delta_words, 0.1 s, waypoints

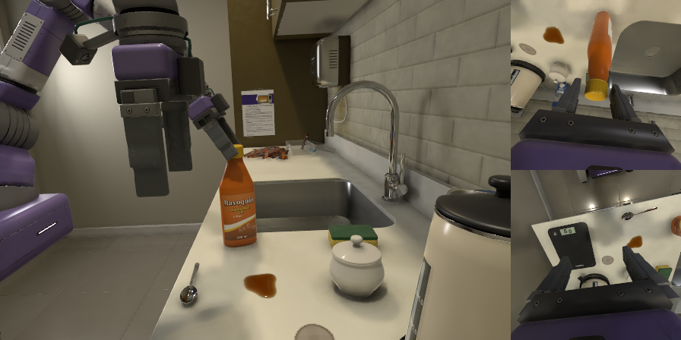R -99 72 331, 0 100 0, 1 0 100, 94. L -54 105 665, 52 85 -7, 12 0 99, 54. Camera 322, -1 22 97, 100 5 0

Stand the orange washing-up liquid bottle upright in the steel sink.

R away 1 L right 4 down 6 tipaway 0 close 54
